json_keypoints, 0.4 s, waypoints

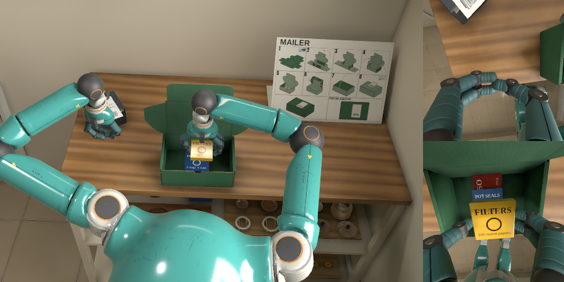R 465 75 121, 13 3 -99, 22 -98 0, 64, tips 0 -41 140, 12 41 143, -12 41 144. L 413 373 149, 14 0 -99, 1 -100 0, 0, tips 0 6 129, 12 -3 130, -12 -3 130. Base. Camera -489 -131 1234, 66 12 -74, 23 -97 4
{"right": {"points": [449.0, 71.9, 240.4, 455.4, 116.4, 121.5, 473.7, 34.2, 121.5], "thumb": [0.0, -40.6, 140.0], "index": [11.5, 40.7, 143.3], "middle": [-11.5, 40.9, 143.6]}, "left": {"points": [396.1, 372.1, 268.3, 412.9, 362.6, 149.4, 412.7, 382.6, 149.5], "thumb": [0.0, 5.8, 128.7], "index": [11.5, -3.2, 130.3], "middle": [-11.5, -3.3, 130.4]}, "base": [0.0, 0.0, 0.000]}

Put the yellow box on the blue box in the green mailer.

{"right": {"points": [446.9, 81.5, 239.9, 454.7, 120.2, 121.4, 470.2, 52.6, 120.6], "thumb": [0.0, -22.6, 136.0], "index": [11.5, 24.9, 140.4], "middle": [-11.5, 26.1, 141.6]}, "left": {"points": [396.0, 372.1, 268.3, 412.8, 362.4, 149.5, 412.6, 382.5, 149.5], "thumb": [0.0, 5.2, 127.9], "index": [11.5, -2.4, 129.8], "middle": [-11.5, -2.5, 129.1]}, "base": [0.0, 0.1, 0.000]}
